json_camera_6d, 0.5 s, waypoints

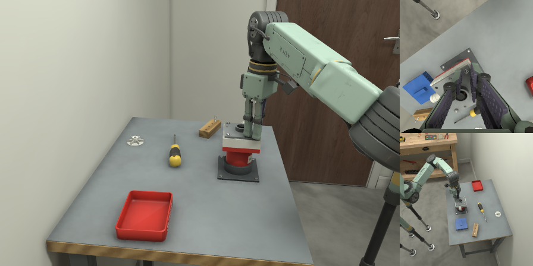R 139 -9 808, -4 90 43, -60 32 -73, 15. Base. Camera 473, 4 -90 -43
{"arm": {"position": [0.139, -0.009, 0.808], "rotation": [0.799, 0.286, -0.528, -0.600, 0.320, -0.734], "gripper": 0.015}, "base": [0.000, 0.000, 0.000]}

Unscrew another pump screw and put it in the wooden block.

{"arm": {"position": [0.140, -0.009, 0.811], "rotation": [0.481, 0.391, -0.785, -0.876, 0.176, -0.449], "gripper": 0.008}, "base": [0.000, 0.000, 0.000]}
